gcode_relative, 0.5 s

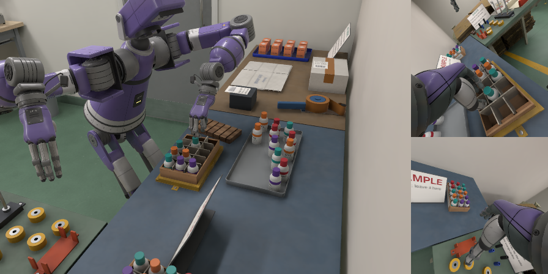R 330 -540 273, 0 0 -100, 86 -50 0, 96, tips 15 -12 123, 21 106 124, 4 106 125, -13 107 122. L 382 -25 117, 7 0 -100, -18 98 -1, 27, tips 14 -26 125, 24 -69 125, 6 -67 125, -10 -43 56. Base. Camera 1017 -839 741, -51 68 -53, 81 59 -2

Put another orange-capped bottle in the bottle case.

T2 G91 G1 X59.2 Y94.4 Z14.0 A-0.1 B1.7 C17.2 S36.7
T2 M100 (thumb) 0.0 1.3 0.0
T2 M100 (index) 0.0 0.1 1.0
T2 M100 (middle) 0.0 -1.4 0.0
T2 M100 (ring) 0.1 1.3 6.1
